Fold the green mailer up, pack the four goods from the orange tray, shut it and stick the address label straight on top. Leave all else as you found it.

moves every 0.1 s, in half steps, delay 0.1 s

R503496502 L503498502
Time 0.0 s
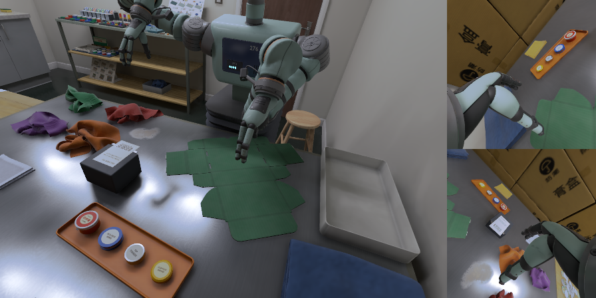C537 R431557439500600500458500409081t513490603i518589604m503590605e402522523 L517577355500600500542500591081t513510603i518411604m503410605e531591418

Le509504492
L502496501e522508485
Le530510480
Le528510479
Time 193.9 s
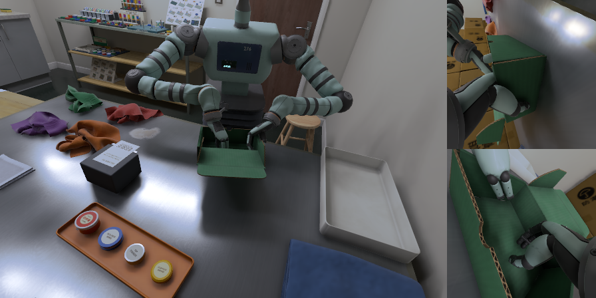C537 R503628416500600500546500411026t513520604i517559605m503559605e420583457 L536625413504570429600497503004t510469603i518453603m504452605e626594467

L501520494505506503500t505481493i500504499m501507497
L501522494t505482493i500502499m501506497
L501524494495504502500t506483494
L503526495489504503500t506483494i500501499m500505498
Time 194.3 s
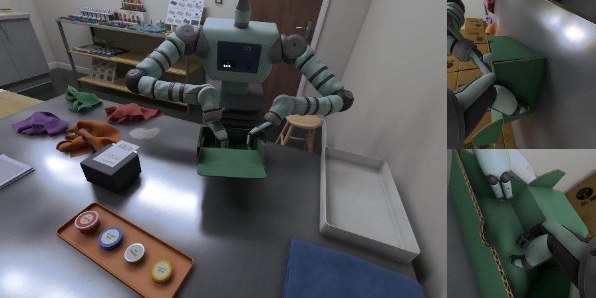C537 R502628416500600499545499411026t513521604i518559605m503559605e420583458 L536625413504572430600497502005t508470604i518453603m504453605e626593467

Lt506484495i500501500
Rt496492500 L503528495492504502500
Ri500499500 Li500501500
Rt495492501 Lt506484495
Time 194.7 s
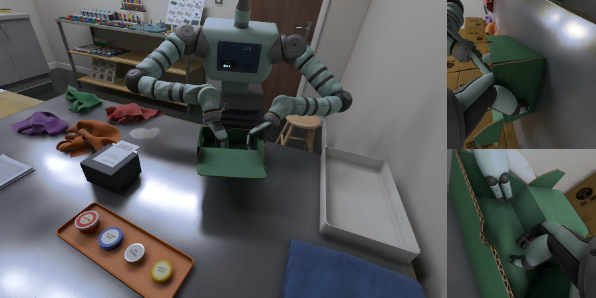C537 R503628416500600499545499411026t513520604i518559605m503559605e420584458 L536625413504571430600497503005t508470604i518452603m504453605e625594467

hold
Rt495493501
hold
hold
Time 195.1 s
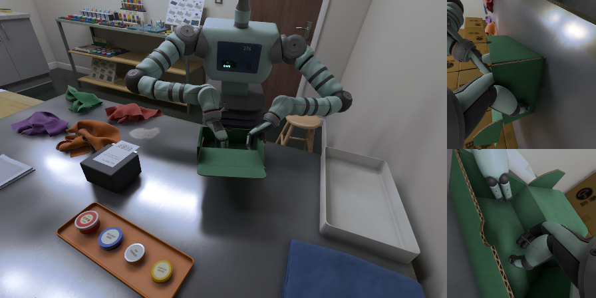C537 R503628416500600499545499411026t513520604i518559605m503559605e420583458 L536626413504571430600497503005t508470604i518452603m504453605e625594467

Lt506485495
R500500496500500500500 Lm500504498
hold
hold
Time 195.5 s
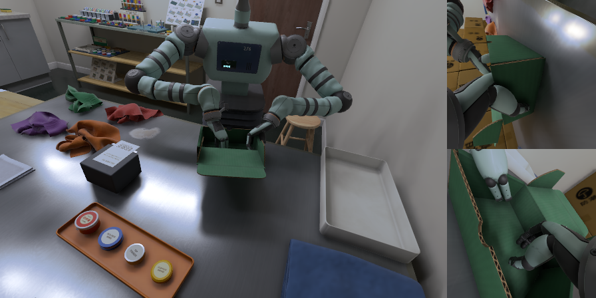C537 R503628416500600499545499411030t511516605i518558605m503559605e420583458 L536626413504571430600497502005t508470604i518452603m504453605e625594467

Rt498498500
Rt499500500i500501500
R501498498500500500500t500501500
Rt501502500
Rt501503500
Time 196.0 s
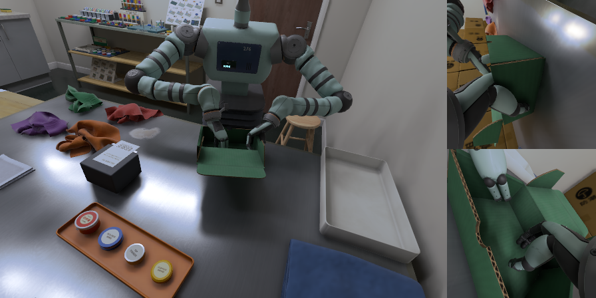C537 R502628416500600499545499411032t510515605i518559605m503559605e420583458 L536626413504571430600497502005t508471604i518452603m504453605e626594467

Rt502504500
Rt502505500
R501500498t502505500
Rt502504500
Rt502504500
Rt502500500i500502500m500503501 L503522495t504488497i499500500m500503499
Rt503493500i500508500m500508501 L503514495t501496499i499500500m500501500
Rt503485500i500513500m500513501 L503508495t500501500i500499500m500499500
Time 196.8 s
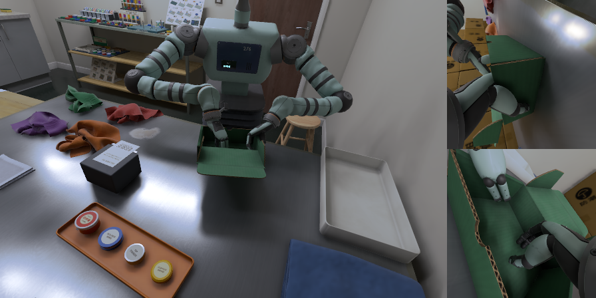C537 R502627416500600499545499411028t512520605i518560605m503560605e420583458 L536626413503571430600497502006t508471604i517452603m504453605e626593467

Rt502479499i500515500m500515500 L503506495t500501500i501499500m500499500
R501498503500498500500t501480498 Lt500502500i501498500m500498500
R497500505501484503500t500484498 Lt500502500i500497501m500497500
R494500506501468503500t499497500m500503500 L504504497495502502500t500506500i500493501m500492500
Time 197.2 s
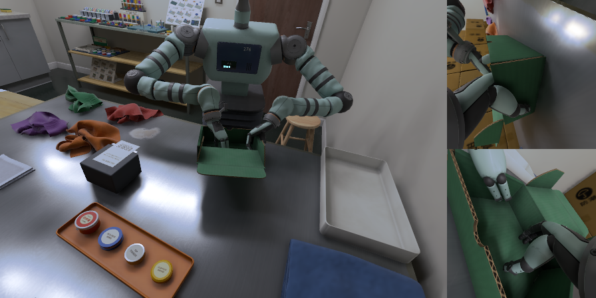C537 R502627416500600499547499412063t515499604i518575606m503575606e419582458 L536625413503570429600498501010t509473604i518451603m504451605e626594468

R494490506500464500500t498504501m500502500 L504488497507502504500t502512500i500486502m500487500
R495478504500464500500t498507501 L504470497519504506500t503515500i500480502m500483500
R496470503500464500500m500500499 L502456501526504508500t503518500i500478501m500481500
R495470504500464500500m500499500 L499452506528502507500t502515500i500483500m500484500
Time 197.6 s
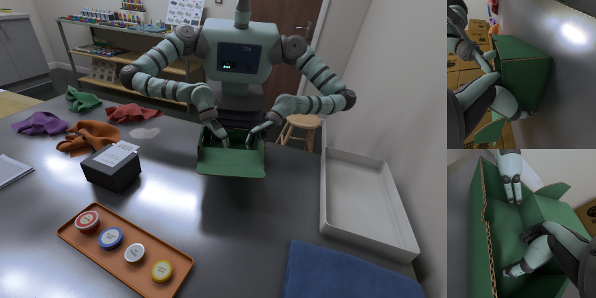C537 R501625416499600499570500428064t513501605i518576606m503577605e415577459 L536621412500577436600500500037t511485605i518434606m504437605e628585464

R495470504500464500500 L498456508528502507500i500491500
R494472503503464499500 L498460508529502505500t501505500i500498500
R494472503503466499500 L498460508531502506500i500501500
R495472504500466500500 L499456506529502505500i500502500
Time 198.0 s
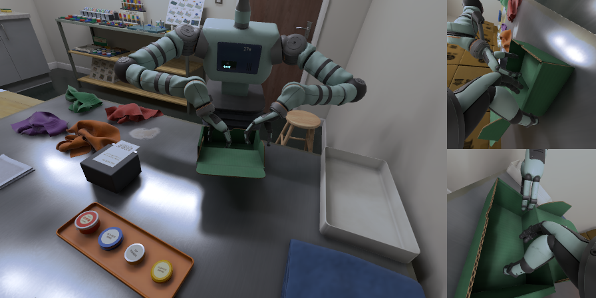C537 R500618417500600500587500450062t513502605i518576606m503576605e413570458 L536612414495589455600505499062t512498605i518422606m504424605e629574459

R496470503500464500500 L497438501523494504500
R496470503500464500500 L496418495520486502500
R495470504500464500500 L497410494518484501500
R494466503500464500500 L497410494516482500500
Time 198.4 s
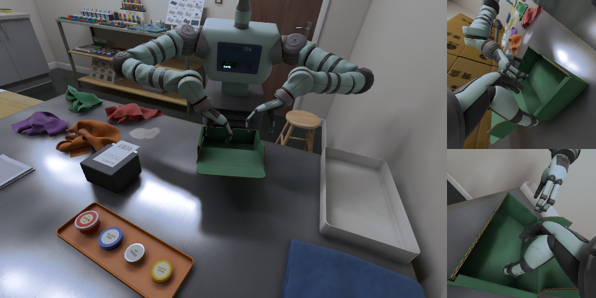C537 R499613417500600499596500472062t513502605i518576606m503576605e413567457 L535600414494595470600507505062t512498605i518424606m504424605e628565455

R490448501500470500500 L495410493516482500500
R485432498500478500500 L496410491516484500500
R481416494500496500500 L498410492516484500500
R480408491500512500500 L497408494516482500500
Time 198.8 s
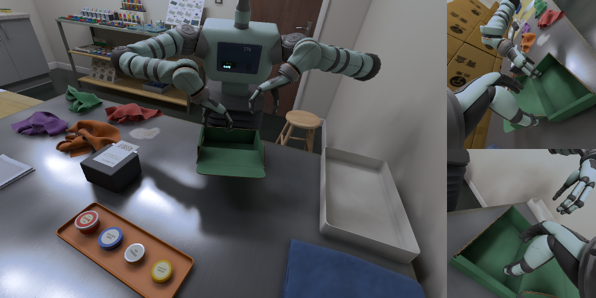C537 R496599417500600499600500495062t513502605i518576606m503576605e412559456 L535578412498599483598506521062t512498605i518424606m504424605e624548451

R478404490500520500500 L497408494516482500500
R478404490502520501500 L497416494516484500500
R478404490502520501500 L499448497509490500500
R478404490500520500500 L500482500
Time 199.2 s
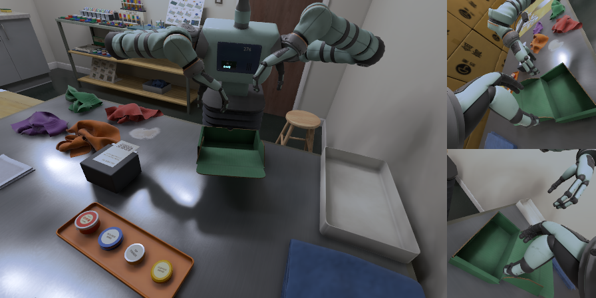C537 R492578414500600499598500481062t513502605i518576606m503576605e410546458 L534559411499600495594502533062t512498605i518424606m504424605e620537450

R478402490500520500500
R480410491500518500500
R489446496500512500500 L501500503
R496480500
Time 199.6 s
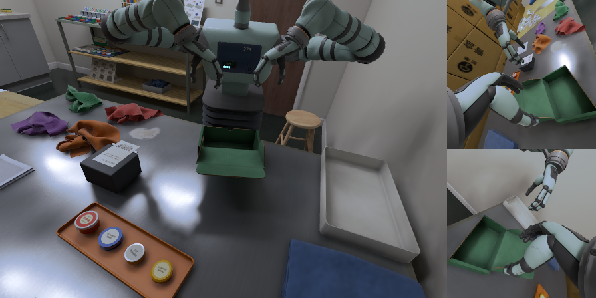C537 R487560412500600500595500468062t513502605i518576606m503576605e410537460 L534558411499600495594502534062t512498605i518424606m504424605e620537449

hold
hold
hold
hold
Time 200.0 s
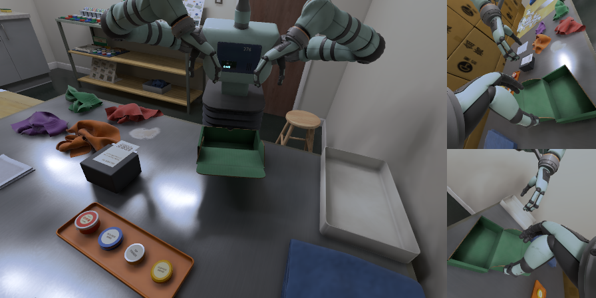C537 R487558411500600500594500466062t513502605i518576606m503576605e410536460 L534559411499600495594502534062t512498605i518424606m504424605e620537449

hold
R500498504 L502498505
hold
hold
hold
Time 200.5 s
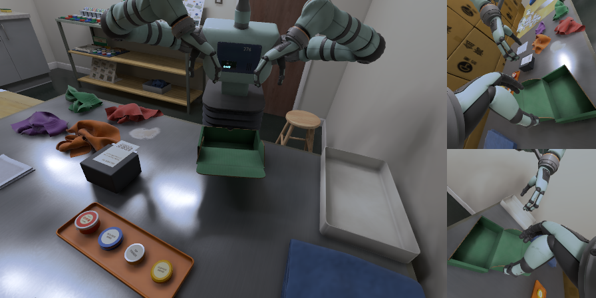C537 R487558412500600500594500466062t513502605i518576606m503576605e410536461 L534559411499600495594502534062t512498605i518424606m504424605e620537450

R501504503 L500504500
R500518500e501526489 L500518500e499526490
R501534498e501550482 L500534500502500501500e500546484
R500548496502500501500e498562478 L499546497e501556482
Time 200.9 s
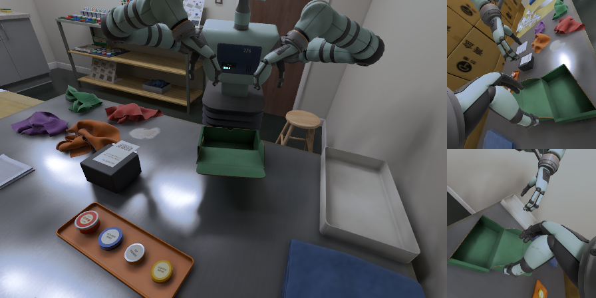C537 R487561412500600500594500466062t513502605i518576606m503576605e409538460 L534562411499600495594502534062t512498605i518424606m504424605e620540449

R499552497e496562482 L499550497e503556483
R499542502e495556484 L502544501501500498500e503550483
R500534504e495550484 L503534504e502544485
R502532505e496548482 L499532506500500500500e503546483
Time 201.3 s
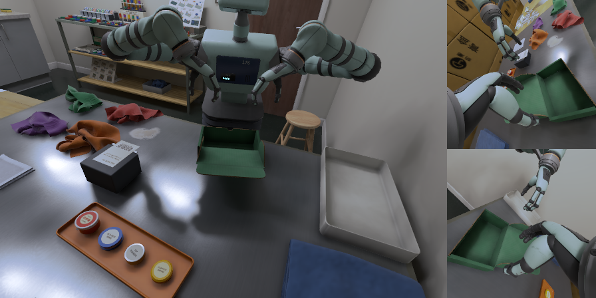C537 R487574410500600500594500466062t513502605i518576606m503576605e408554455 L534575410500600496594502534062t512498605i518424606m504424605e621554445

R501534503e496550482 L500534504e501548482
R501534503e496552482 L501534503e501548482
R500532504e495548484 L501530503e503544483
R501520507e496542482 L501520507497500501500e501540482
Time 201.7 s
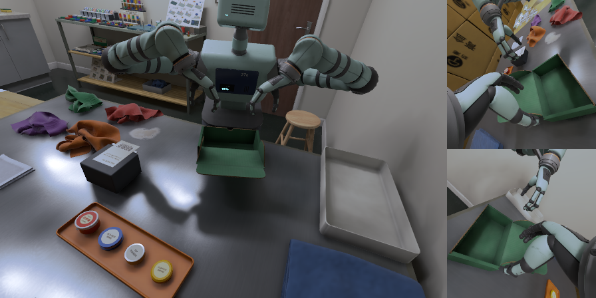C537 R487582411500600500594500466062t513502605i518576606m503576605e407565452 L534583410499600496594502534062t512498605i518424606m504424605e622564442

R501504507498500499500e501528487 L500506509e499528486
R501494507e500508496 L501494507
R501492507e505502496
Re502506497
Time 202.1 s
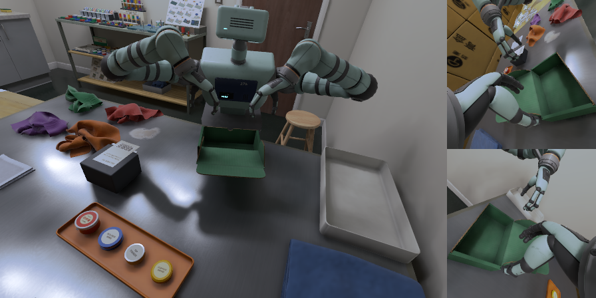C537 R487582412500600499594500466062t513502605i518576606m503576605e406567451 L535583411499600495594503534062t512498605i518424606m504424605e622566441

R500502500500500500500
hold
R500500500 B504500496
B513501487
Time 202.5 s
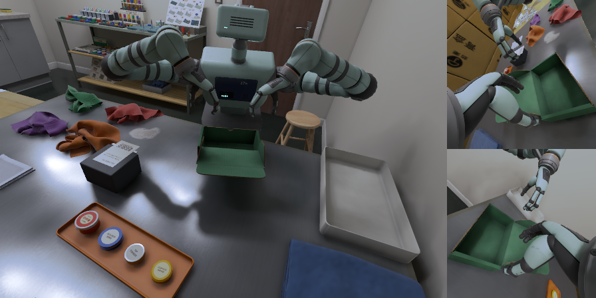C537 R486582411500600499594500466062t513502605i518576606m503576605e406568451 L534583411499600495594503534062t512498605i518424606m504424605e622566439

B525501474
B536501463
B545502455
B550502449
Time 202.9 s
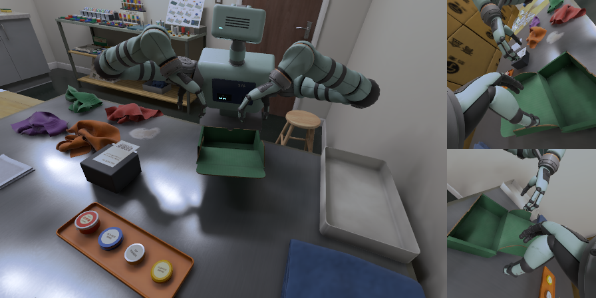C537 R475583403500600499591500458062t513502605i518576606m503576605e400568449 L523584398498600495597503525062t512498605i518424606m504424605e615567423

B551501447
B549501450
B543501455
B535501463
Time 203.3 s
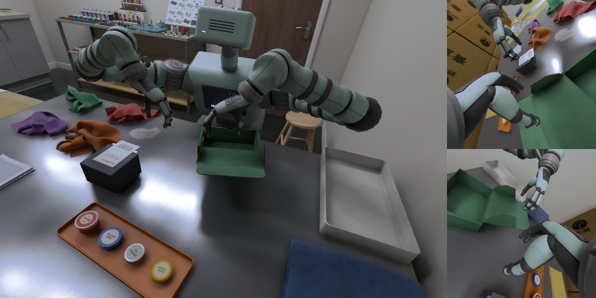C537 R451583387500600500582500443062t513502605i518576606m503576605e384568447 L497584374498600496600502508062t512498605i518424606m504424605e590566380

B524501475
B512501488
hold
hold
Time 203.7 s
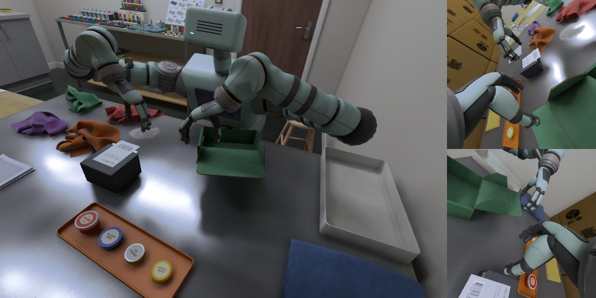C537 R444583384500600499579500439062t513502605i518576606m503576605e380567447 L490584369498600496600502503062t512498605i518424606m504424605e582566370

hold
hold
hold
hold
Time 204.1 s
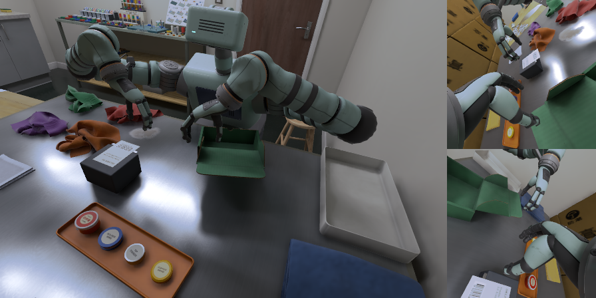C537 R444583384500600500579500439062t513502605i518576606m503576605e380568447 L490584369498600496600502503062t512498605i518424606m504424605e582567370

R503496504
hold
hold
hold
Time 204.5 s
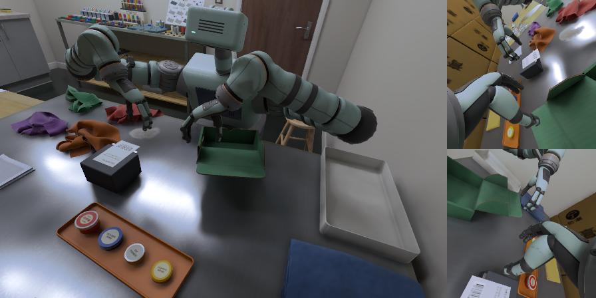C537 R445583385500600499579500439062t513502605i518576606m503576605e380568447 L490584370498600496600503503062t512498605i518424606m504424605e582566370

Le504486505
Le511464513
Re500506496 Le513454519
Le510456519
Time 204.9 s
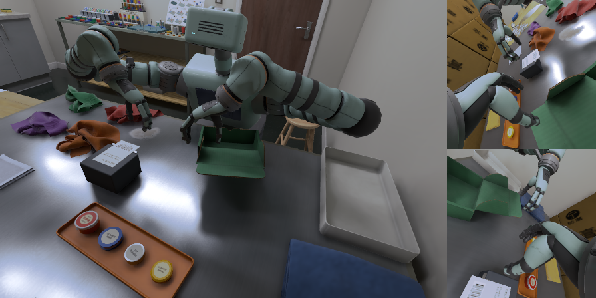C537 R445583384500600499579500439062t513502605i518576606m503576605e380568446 L490584369498600496600502503062t512498605i518424606m504424605e585560373

L501496503e507456520
Le504456521
Le503468515
hold
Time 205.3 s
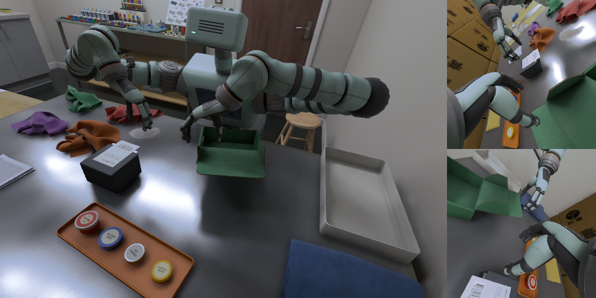C537 R445583384500600499579500439062t513502605i518576606m503576605e380568447 L490584370498600496600502503062t512498605i518424606m504424605e586552377

hold
hold
hold
R499496469500516500500t500496500i500504500m500504500 L491496463500486500500i500499500
R495496435498530499500 L479494424502470501500t500496500i500502500m500502500e470496488
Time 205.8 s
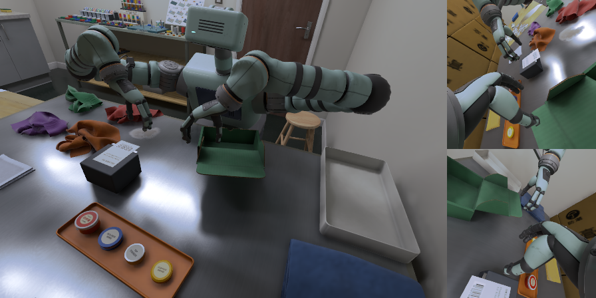C537 R445583384500600499579500439062t513502605i518576606m503576605e380568447 L490584369498600496600502503062t512498605i518424606m504424605e586550378

R493498423498534499500 L476494408502466501500t500499500i500501500m500501500
R493498423498536499500 L476494408502466501500t500497500i500502500m500502500
R495498424498536499500 L477496411502466501500t500501500i500499500m500499500
R495502424497536501500 L477502414499466502500
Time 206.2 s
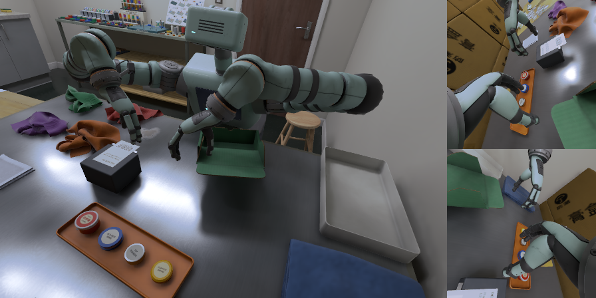C537 R443583366501600499559499419070t512498605i518580606m503580605e387566436 L484583348498600498595502530059t513496605i518425606m504425605e577549374

R493514418497532501500 L476516416499472502500i500499500
R493528414497528498500 L478530417499478502500
R493544418496520500500 L478546421499484502500e450526479
R494556425497514501500 L480556429500488500500
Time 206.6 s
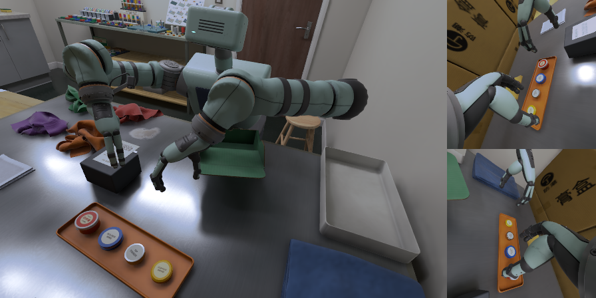C537 R442588347501600499539498408070t512498605i518580606m503580605e395569427 L479588329498600499588502548060t513497605i518424606m504424605e567553370

R494562430497510501500 L483560433498492499500
R494564430497506501500 L483562436497494501500
R494564437497506501500 L484564443497494501500
R496564450497506501500 L487564454
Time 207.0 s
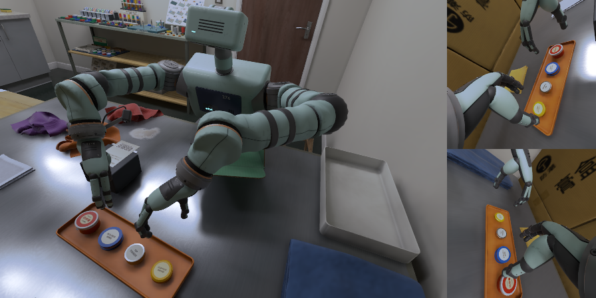C537 R440602331501600498533498406070t513498605i518580606m503580605e403576418 L475602314498600499585502553060t513497605i518424606m504424605e557562366

R499564469 L491562472499498502500
R500560488 L497558489
R500536500 L500534500497498501500
R501508503500502500500
